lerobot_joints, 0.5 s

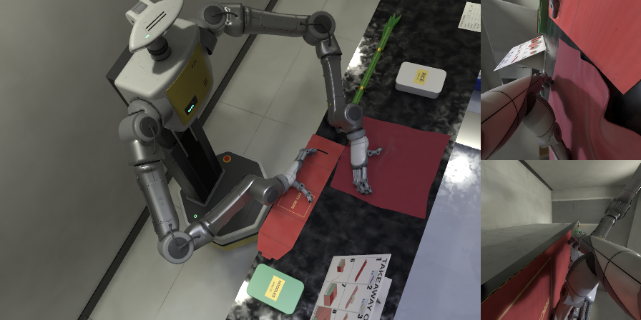R joints 37 50 -67 119 31 -22 -38, 579 -38 -2, 73 30 -62, -33 94 7, 104, tips 6 -40 114, 25 142 111, 7 143 112, -12 143 108. L joints 63 42 -88 86 12 -16 15, 768 64 -5, 71 3 -71, -9 99 -5, 104, tips 6 39 114, 25 -143 111, 7 -143 112, -11 -143 108. Torso joints 903. Base. Camera 846 -624 1451, -34 33 -88, 88 45 -17
{"right_j1.pos": 37.2, "right_j2.pos": 49.8, "right_j3.pos": -67.3, "right_j4.pos": 119.1, "right_j5.pos": 31.1, "right_j6.pos": -22.5, "right_j7.pos": -37.8, "right_grip.pos": 100, "right_thumb_x.pos": 5.7, "right_thumb_y.pos": -39.5, "right_thumb_z.pos": 114.4, "right_index_x.pos": 25.2, "right_index_y.pos": 142.3, "right_index_z.pos": 111.4, "right_middle_x.pos": 6.6, "right_middle_y.pos": 142.7, "right_middle_z.pos": 112.0, "right_ring_x.pos": -11.5, "right_ring_y.pos": 143.1, "right_ring_z.pos": 108.3, "left_j1.pos": 62.9, "left_j2.pos": 42.4, "left_j3.pos": -87.8, "left_j4.pos": 85.6, "left_j5.pos": 11.5, "left_j6.pos": -15.5, "left_j7.pos": 14.9, "left_grip.pos": 100, "left_thumb_x.pos": 5.7, "left_thumb_y.pos": 39.5, "left_thumb_z.pos": 114.4, "left_index_x.pos": 24.9, "left_index_y.pos": -142.6, "left_index_z.pos": 111.0, "left_middle_x.pos": 6.7, "left_middle_y.pos": -142.7, "left_middle_z.pos": 112.4, "left_ring_x.pos": -11.5, "left_ring_y.pos": -143.1, "left_ring_z.pos": 108.2, "t1.pos": 902.9, "forward.pos": 0.0, "left.pos": 0.0, "turn_left.pos": 0.0}

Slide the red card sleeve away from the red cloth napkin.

{"right_j1.pos": 38.3, "right_j2.pos": 50.7, "right_j3.pos": -67.3, "right_j4.pos": 120.4, "right_j5.pos": 31.2, "right_j6.pos": -24.1, "right_j7.pos": -37.4, "right_grip.pos": 100, "right_thumb_x.pos": 5.7, "right_thumb_y.pos": -40.2, "right_thumb_z.pos": 114.6, "right_index_x.pos": 38.4, "right_index_y.pos": 138.1, "right_index_z.pos": 114.1, "right_middle_x.pos": 6.6, "right_middle_y.pos": 142.6, "right_middle_z.pos": 112.6, "right_ring_x.pos": -11.5, "right_ring_y.pos": 143.4, "right_ring_z.pos": 107.9, "left_j1.pos": 62.4, "left_j2.pos": 42.0, "left_j3.pos": -87.7, "left_j4.pos": 84.9, "left_j5.pos": 11.2, "left_j6.pos": -15.2, "left_j7.pos": 14.7, "left_grip.pos": 100, "left_thumb_x.pos": 5.7, "left_thumb_y.pos": 37.5, "left_thumb_z.pos": 116.4, "left_index_x.pos": 29.9, "left_index_y.pos": -139.8, "left_index_z.pos": 113.7, "left_middle_x.pos": 6.6, "left_middle_y.pos": -142.4, "left_middle_z.pos": 112.2, "left_ring_x.pos": -11.4, "left_ring_y.pos": -143.1, "left_ring_z.pos": 108.2, "t1.pos": 901.9, "forward.pos": 0.0, "left.pos": 0.0, "turn_left.pos": 0.0}
